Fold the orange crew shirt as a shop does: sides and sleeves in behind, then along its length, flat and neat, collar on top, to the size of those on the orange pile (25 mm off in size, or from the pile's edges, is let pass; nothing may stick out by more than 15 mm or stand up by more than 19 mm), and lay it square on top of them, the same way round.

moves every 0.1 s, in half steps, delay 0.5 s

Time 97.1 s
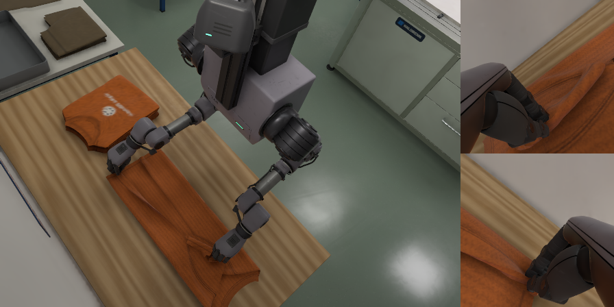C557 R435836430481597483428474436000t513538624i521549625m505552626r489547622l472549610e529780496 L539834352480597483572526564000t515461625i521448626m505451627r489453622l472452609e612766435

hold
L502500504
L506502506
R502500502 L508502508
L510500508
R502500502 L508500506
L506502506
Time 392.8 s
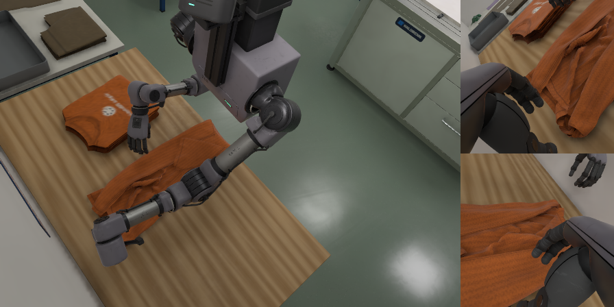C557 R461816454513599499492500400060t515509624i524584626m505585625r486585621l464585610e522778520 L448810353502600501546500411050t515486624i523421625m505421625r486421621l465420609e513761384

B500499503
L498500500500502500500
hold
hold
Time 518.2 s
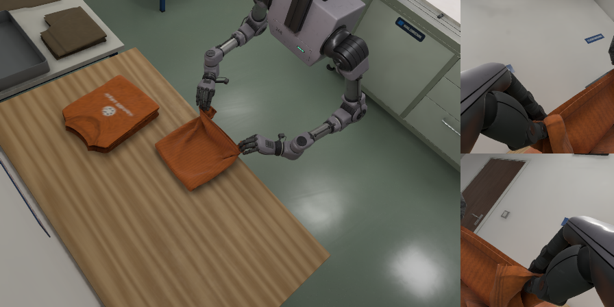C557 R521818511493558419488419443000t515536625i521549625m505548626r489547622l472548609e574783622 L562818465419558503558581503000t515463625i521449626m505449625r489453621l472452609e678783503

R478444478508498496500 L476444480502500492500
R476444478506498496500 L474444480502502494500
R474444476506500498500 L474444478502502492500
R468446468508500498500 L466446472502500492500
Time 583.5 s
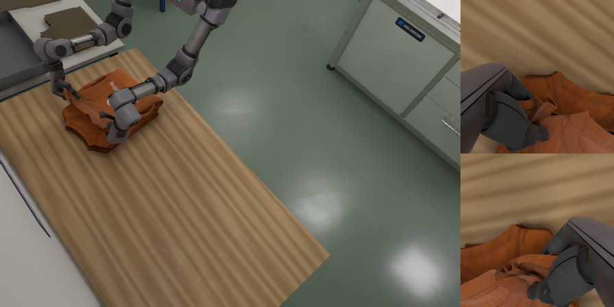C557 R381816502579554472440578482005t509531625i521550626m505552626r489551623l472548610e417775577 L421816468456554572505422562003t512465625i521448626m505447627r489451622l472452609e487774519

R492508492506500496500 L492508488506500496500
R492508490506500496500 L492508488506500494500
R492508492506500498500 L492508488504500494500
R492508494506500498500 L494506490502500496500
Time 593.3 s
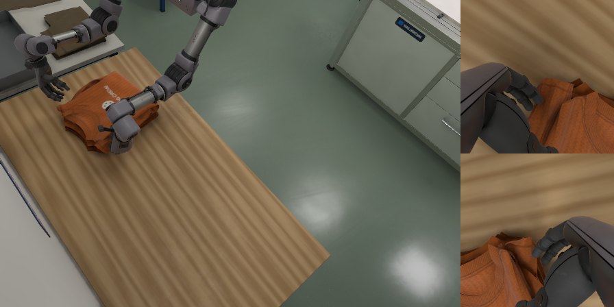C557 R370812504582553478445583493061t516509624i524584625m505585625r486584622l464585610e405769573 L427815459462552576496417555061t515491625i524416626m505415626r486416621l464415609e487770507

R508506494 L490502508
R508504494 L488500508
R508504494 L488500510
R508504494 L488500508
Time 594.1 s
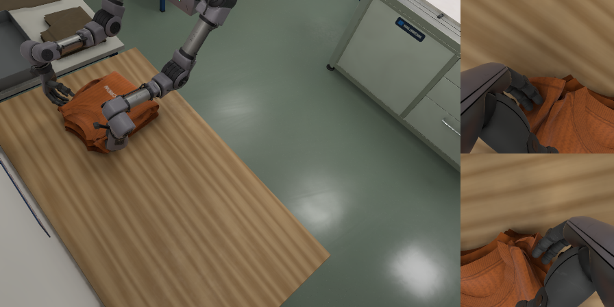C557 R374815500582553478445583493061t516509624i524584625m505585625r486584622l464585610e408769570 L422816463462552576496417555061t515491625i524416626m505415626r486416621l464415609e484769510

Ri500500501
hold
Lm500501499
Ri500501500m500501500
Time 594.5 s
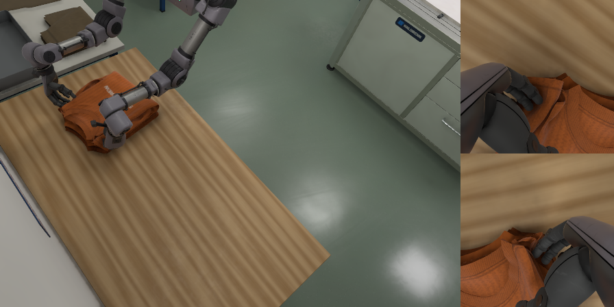C557 R376816499582553478445583493060t516509624i524584625m505584625r486584622l464585610e409768569 L420816464462553576496417555061t515491625i524416626m505415626r486416621l464415609e482769511

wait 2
R504502498 L504502498
R506502496i500502500 L508502494
R508502494m500502500 L510500492
R508500494i500502499 L510500492m500499501
R508500494 L508500494
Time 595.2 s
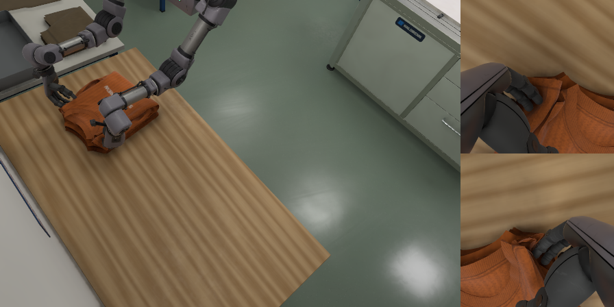C557 R376816498582553478445583493060t516509624i524584626m505584626r486584622l464585610e409768569 L420816465462552576496417555060t515491625i524416626m505416625r486416621l464415609e482769511

R508500494i500499500 L508500494
R508498494 L510498492
R510494492 L510496490
R510494492 L510496492
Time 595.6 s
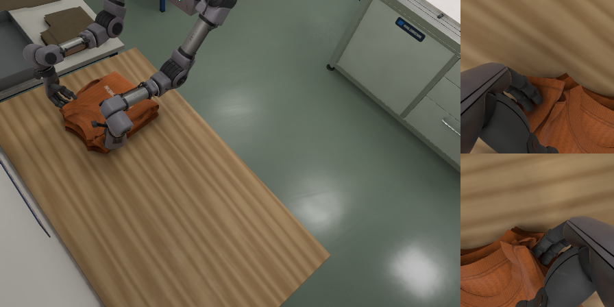C557 R377816498582553478445583493061t516509624i524585626m505585625r486584622l464585610e410768569 L422816463462552576496417555060t515491625i524416626m505416625r486416621l464415609e483769510

R508494492m500499500 L510496494
R506494494 L506494496
R506494496 L502490498
R506494496 L500486498
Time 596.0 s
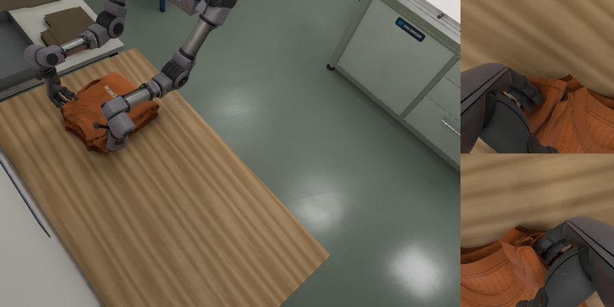C557 R379816496582553478445583493061t516509624i524584626m505585625r486584622l464585610e412768568 L424816462462552576496417555060t515491625i524416626m505416626r486416621l464415609e485769509

R506496496 L502484500
R506494494 L502482498
R506494494 L502484498
R506494496 L500484498
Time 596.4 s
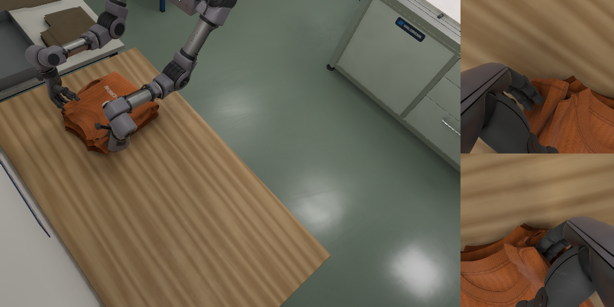C557 R381815495582553478445583493060t516509624i524584626m505585625r486584622l464585610e413768567 L425815461462552576496417555060t515491625i524416626m505416626r486416621l464415609e486769508

R504496498 L500488500
R502498498 L500494500
hold
L500498500
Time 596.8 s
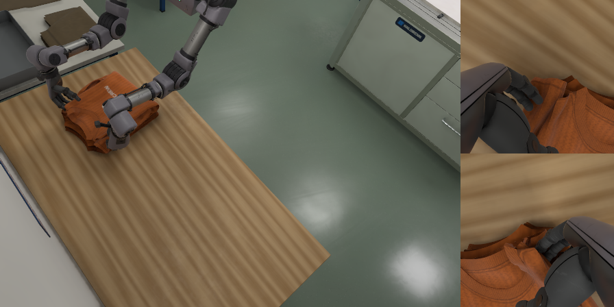C557 R382813494582553478445583493060t516509624i524584626m505585625r486584622l464585610e414768566 L425811460462552576496417555060t515491625i524416626m505416626r486416621l464415609e486769508

hold
Rt499503501i500499500m500498500r500498500l500499500 L498500500
R500502500t499506501i500496500m500495500r500495500l501496500 L490502500
Rt500505500m500495500 L482502498
R498504500t500504500i500495500m500495500r500495500l501497500 L476502498
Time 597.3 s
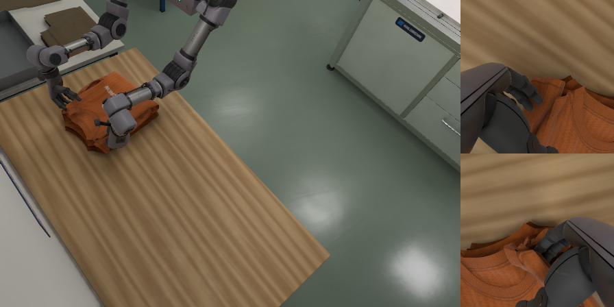C557 R383813493582553478445583493060t516509624i524584626m505585625r486584622l464585610e414767566 L425809460462552576496417555060t515491625i524416626m505416626r486416621l464415609e486769508

R496506500t500504500i500495500m500495500r500495500l501497500 L474502498
R496506498t500504500i500495500m500495500r500495500l501497500 L476502498
R498504498t500504500i499495500m500495500r500495500l501497500 L478502498
R498504498t500504500i499494500m500495500r500495500l501497500 L478502496
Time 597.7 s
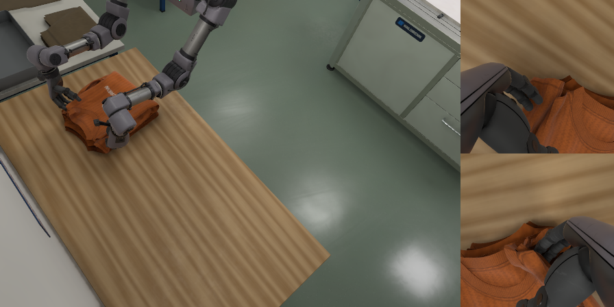C557 R383813493582553478445583493054t515513625i524582626m505581626r486581622l465582610e414767566 L424809460462552576496417555060t515491625i524416626m505416626r486416621l464415609e484768507

R496506500t500504500i499494500m500495500r500495500l501497500 L476504498
R496506500t500505500i499494500m500495500r500495500l501497500 L482506498
R498504500t500505500i499494500m500495500r500495500l501497500 L490512500
R498502500t500505500i499494500m500494500r500495500l501497500 L498514500498498498500
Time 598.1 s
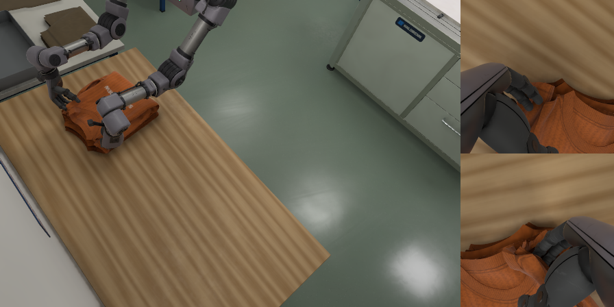C557 R382814493582553478445583493044t515517625i523576626m505575626r487576622l465578610e413767565 L418810460462552576496417555060t515491625i524416626m505416626r486416621l464415609e480765506

R496502500t500505500i499494500m500494500r500495500l501497500 L500514500
Rt500505500i499494500m500494500r500495500l501496500 L500516500500500500500
R498500498t500505500i499493500m500494500r500495500l501496500 L500516500
R496500498t500505500i499493500m500494500r500495500l501496500 L500514498
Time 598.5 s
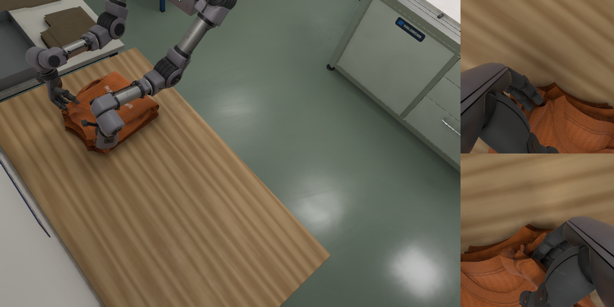C557 R381815493582553478445583493032t515522625i522569626m505569626r487569622l466575610e413767565 L414811459462552576496417555060t515491625i524416626m505416626r486416621l464415609e477763505

Rt500505500i499493500m500494500r500495500l501495500 L500514500
R496500500t500506499i499493499m500494499r500495500l501494500 L500510504
R498502500t500506500i499492499m500494500r500495500l501494500 L498506508
R496502500t500506500i499493499m500494500r500495500l501493499 L496504512
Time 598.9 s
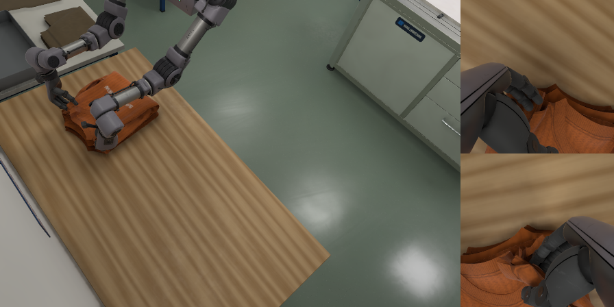C557 R381816493582553478445583493020t515527625i522563626m505563626r488564622l467571610e412767565 L414814459462553576495417555060t515491625i524416626m505416626r486416621l464415609e477763506

Rt500507499i499493498m500494499r500495500l501493499 L496504514m500498500
R496500500t500505499i500496499m500495499r501494500l501494500 L496504516r500499500
R496500502t502519494i499490496m500494497r501493500l502493500 L496504516
R494498504t504531487i499483493m500491495l502491500 L494504516m500498500
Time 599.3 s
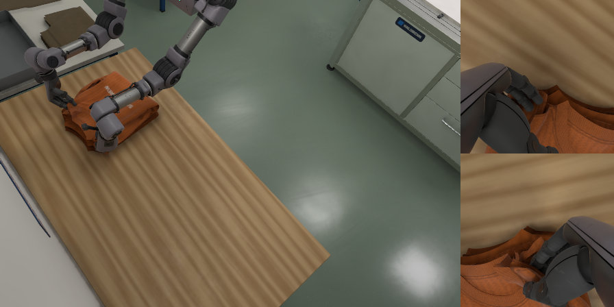C557 R380816492582553478445583493007t515533625i521554626m505555626r488557622l468564610e411766565 L414817459462553576495417556060t515491625i524416626m505417625r486416621l464415609e477763506

R494498506t505541480i498477489m500488493 L494504518r500499501
R494498506 L496504518m500497500
R494498506t505539481 L496504516
R494498506r501493496 L496504516
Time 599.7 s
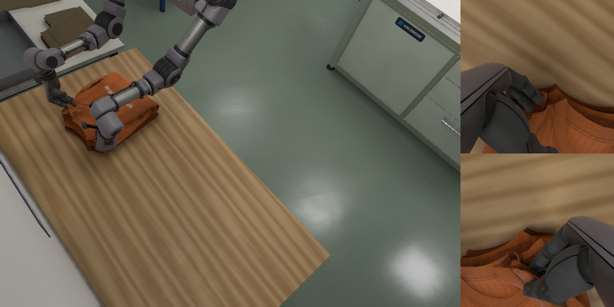C557 R379816492582553478445583493005t515532626i521552626m505552627r489551622l470556609e411766565 L413816461462554575495418556060t515491625i524416626m505417625r486416621l464415609e477764508

R494496506 L496504516
L496504514
Lr500501499
hold
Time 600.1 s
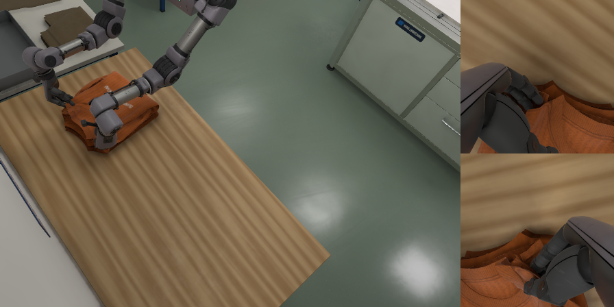C557 R378815493582553478445583493002t515534625i521552626m505552626r489550623l472548609e410766565 L412816463462554575495418557060t515491625i524416626m505416625r486415622l464415609e476765509

hold
hold
hold
R500500504
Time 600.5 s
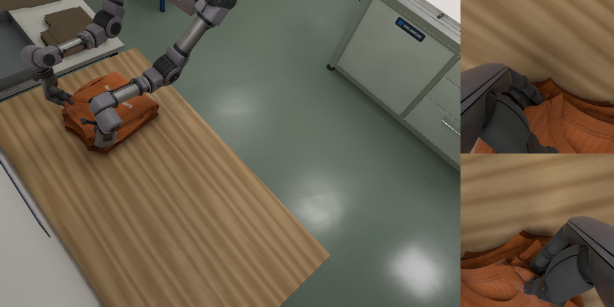C557 R377815494582553478445583493003t515534625i521552626m505552626r489548622l472548609e409766566 L412816465462554575495418557060t515491625i524416626m505416625r486415622l464415609e476765511

hold
L500504506
hold
Lm500498501
hold
L500502508
R498496502 L502500510
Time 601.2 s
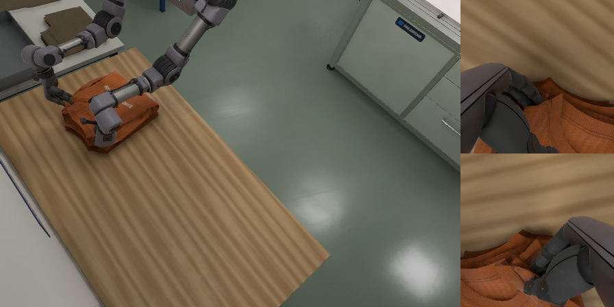C557 R377815494582553478445583493003t515534625i521552626m505552626r489548622l472548609e409766566 L412816465462554575495418556060t515491625i524416626m505416625r486416621l464415609e476765511

R498494504 L504496512m500498500
R498492504 L504494512
R498492502 L504494510
R496492502 L504492508
R496492502 L504492508m500501500
R498494502 L506492508m500502500
R498494502 L506494508
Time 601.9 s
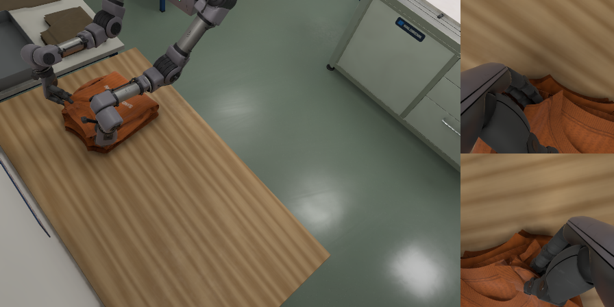C557 R377814495582553478445583493003t515534625i521552626m505552626r489548622l472548609e409766566 L412815467462553576495417556061t515491625i524416626m505414626r486416621l464415609e477766512

R498492502 L504494506
R496492502 L502496504
R496494502 L504496504
R498492502 L506496506
